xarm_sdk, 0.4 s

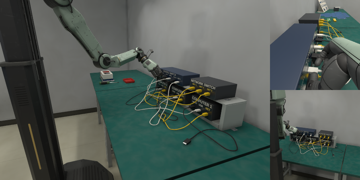R 717 121 957, 59 -10 -80, -13 -99 2, 9, tips 22 36 129, 23 76 131, 7 52 90, -13 48 81. Base. Camera 181 -923 1211, 28 91 -30, 95 -30 -2
arm.set_servo_cartesian([717.3, 121.3, 957.2, 178.6, -36.9, -6.8])
arm.set_gripper_position(65)
arm.move_thumb(22.0, 36.2, 129.0)
arm.move_index(23.5, 76.2, 130.5)
arm.move_middle(7.4, 52.1, 89.7)
arm.move_ring(-13.4, 48.3, 81.0)
base.move(0.0, 0.0, 0.0)

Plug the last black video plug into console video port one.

arm.set_servo_cartesian([651.6, 102.8, 998.2, 179.0, -29.6, -5.5])
arm.move_thumb(21.8, 36.3, 128.9)
arm.move_index(23.4, 76.0, 130.5)
arm.move_middle(7.3, 52.2, 90.0)
arm.move_ring(-13.4, 48.3, 79.9)
